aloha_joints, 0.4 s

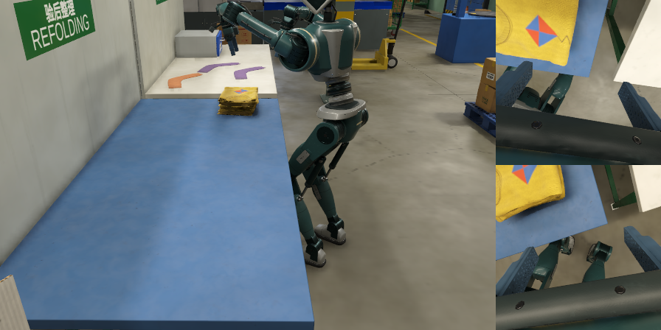R joints 105 30 -77 130 -81 87 73, 314 -30 1055, 21 21 -95, 50 -86 -8, 110. L joints 120 20 -116 71 -45 91 -105, 493 100 1067, -23 -12 -97, 52 -86 -2, 110. Torso joints 359. Base. Camera -905 1803 1477, 55 -71 -43, -79 -61 -1
[2.100, 0.352, -2.029, 1.248, -0.778, 1.592, -1.841, 1.00, 1.835, 0.530, -1.349, 2.268, -1.420, 1.519, 1.269, 1.00, 0.359, 0.000, 0.000, 0.000]

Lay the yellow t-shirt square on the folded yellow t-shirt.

[2.117, 0.367, -2.016, 1.269, -0.777, 1.586, -1.836, 1.00, 1.855, 0.530, -1.336, 2.271, -1.384, 1.545, 1.272, 1.00, 0.359, 0.000, 0.000, 0.000]
